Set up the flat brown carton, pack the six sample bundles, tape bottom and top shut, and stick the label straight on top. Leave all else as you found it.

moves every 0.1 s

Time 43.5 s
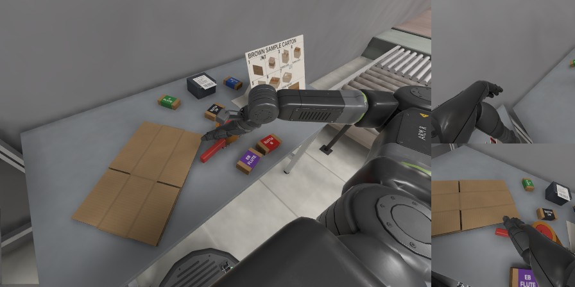C550 R510611331495592460445531578029t555604574i527643597m504653602r483645597l460621588e604552319 L373564293481587546533550420096t515512623i521394624m504394625r487393622l472396602e385597205 E468546

R548483509483528492500
R548484509483528493500
R549484509483528495500
R550483509484529495500
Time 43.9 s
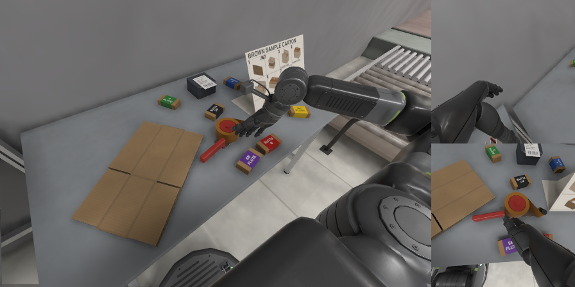C550 R530604334483580443483555582029t555604574i527643597m504653602r483645597l461621588e614550307 L373564293481587546533550420096t515512623i521394624m504394625r487393622l472396602e385597205 E468546

R551483509484529496500e519502471
R551484508485529497500e515504473
R551485508485530498500e514505472
R551485507486530499500
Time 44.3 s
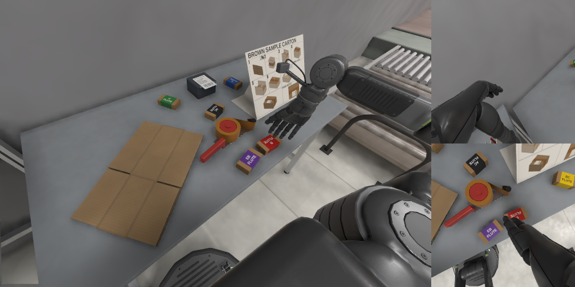C550 R553596338456566440523573564029t555604574i527643597m504653602r483645597l461621588e621551294 L373564293481587546533550420096t515512623i521394624m504394625r487393622l472396602e384597205 E468546

R551487506487530499500
R550488506488530500500
R550489506489531502500
R550491505490531503500e507503474
